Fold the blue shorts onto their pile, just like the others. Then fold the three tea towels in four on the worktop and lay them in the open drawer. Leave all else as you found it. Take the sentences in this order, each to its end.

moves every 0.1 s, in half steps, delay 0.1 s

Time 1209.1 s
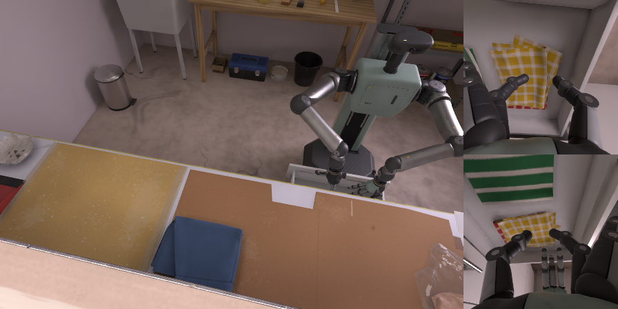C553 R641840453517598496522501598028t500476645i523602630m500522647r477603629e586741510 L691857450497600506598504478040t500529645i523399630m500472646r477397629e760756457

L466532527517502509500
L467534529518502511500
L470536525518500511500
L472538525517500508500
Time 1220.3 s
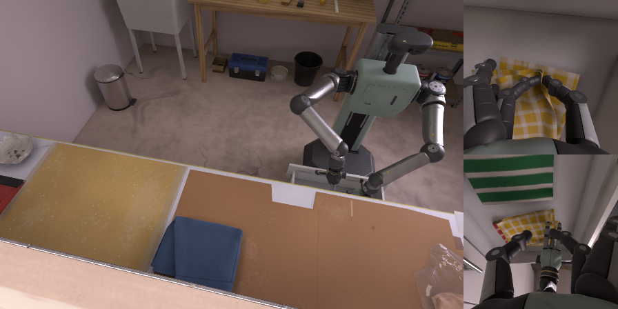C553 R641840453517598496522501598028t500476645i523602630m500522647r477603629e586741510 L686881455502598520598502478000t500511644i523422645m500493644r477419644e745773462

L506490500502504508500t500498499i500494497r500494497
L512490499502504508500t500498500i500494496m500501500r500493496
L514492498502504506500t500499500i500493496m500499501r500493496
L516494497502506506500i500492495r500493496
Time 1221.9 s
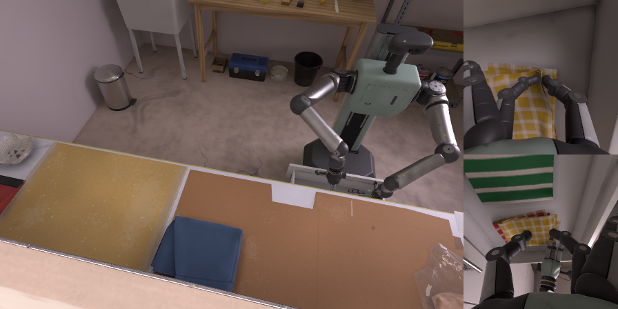C553 R641840453517598496522501598028t500476645i523602630m500522647r477603629e586741510 L698880452496597524591514461003t500510644i523402633m500490646r477399631e759770459

hold
hold
hold
L504498499t500500499i500496496
L506498498t500504500m500496501
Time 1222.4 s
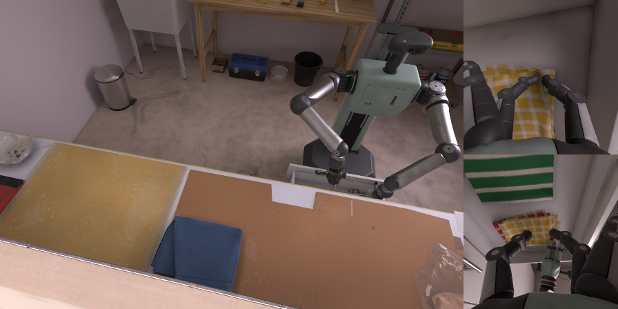C553 R641840453517598496522501598028t500476645i523602630m500522647r477603629e586741510 L699880452496597524591514461003t500510645i523402633m500490646r477399631e759769459

L508498498t500512500m500489501r500499499
L508496500t500516500m500485500
L506492500t500514500
L504490501i500496496r500499499
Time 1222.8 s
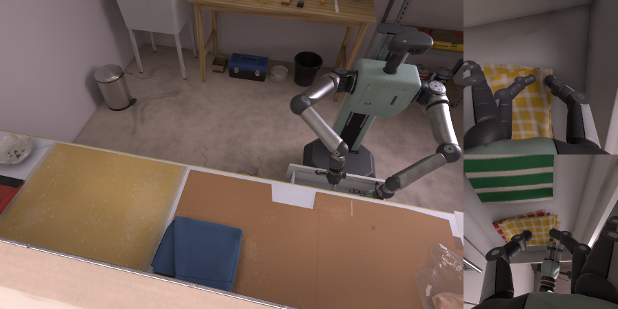C553 R641840453517598496522501598028t500476645i523602630m500522647r477603629e586741510 L700880452496597524591514461020t500519645i523402633m500481647r477398630e760769459

L504486501
L502478499
L500470500498498499500
L498466501496498499500i500496496
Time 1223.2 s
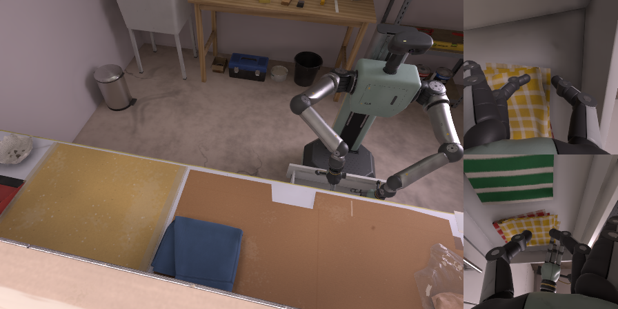C553 R641840453517598496522501598028t500476645i523602630m500522647r477603629e586741510 L701877451496597524591514461035t500527645i523402633m500475646r477398629e762767459

L498476501496498499500
hold
hold
Li500496496
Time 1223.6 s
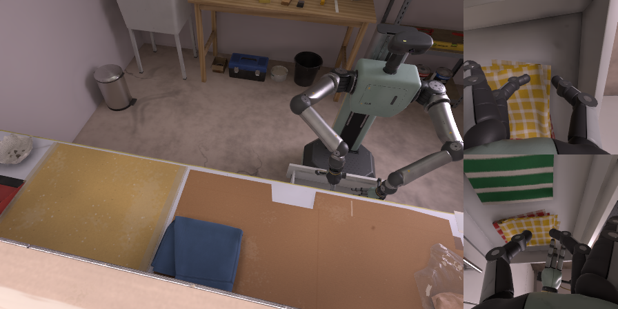C553 R641840453517598496522501598028t500476645i523602630m500522647r477603629e586741510 L700872451496598522592512462036t500528645i523402633m500475646r477397629e763764458

L501498502
L501490502500498500500
L498480501498498499500
L496468499493496498500i500496496
L496458499491494498500
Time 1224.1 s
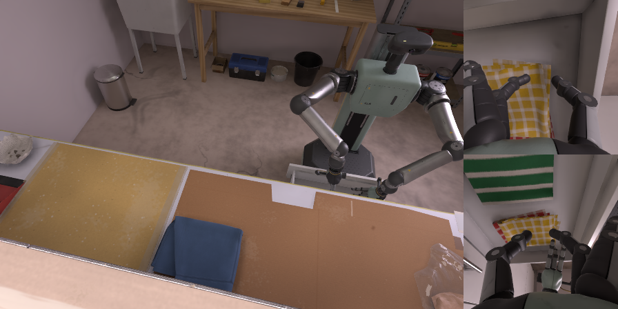C553 R641840453517598496522501598028t500476645i523602630m500522647r477603629e586741510 L700870451497598521592511462036t500528645i523403634m500475646r477397629e763763458

L495454497491492496500
L493454498491492496500
L493454498491494496500i500496497
L494456495491494496500
